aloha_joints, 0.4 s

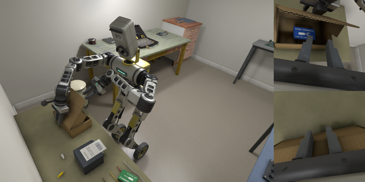R joints 100 3 -102 53 -88 76 51, 608 -14 71, 29 0 -96, 0 -100 0, 28. L joints 103 37 -83 132 -123 76 95, 427 20 193, 71 -37 -60, -24 -93 29, 28. Torso joints 332. Base. Camera 816 751 843, -61 -51 -60, -68 72 8
[1.799, 0.640, -1.453, 2.304, -2.141, 1.319, 1.660, 0.26, 1.740, 0.050, -1.777, 0.927, -1.541, 1.330, 0.889, 0.26, 0.332, 0.000, 0.000, 0.000]

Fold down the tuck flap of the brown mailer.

[1.751, 0.726, -1.340, 2.235, -1.939, 1.020, 1.441, 0.26, 1.735, 0.053, -1.780, 0.936, -1.546, 1.321, 0.895, 0.26, 0.334, 0.000, 0.000, 0.000]
